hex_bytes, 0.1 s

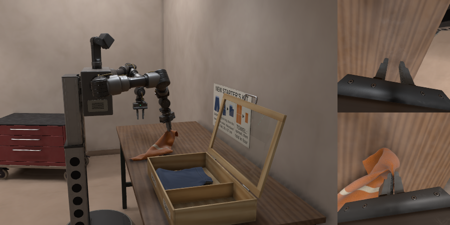R 2 597 2142, 17 98 14, 74 -22 63, 5. L -228 562 2362, 0 100 0, -97 0 -23, 30. Base. Camera 717, 0 22 98, 100 1 0

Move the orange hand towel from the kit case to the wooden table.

82C8588B77DF7F87FCF53800800800800800800B9A800800800
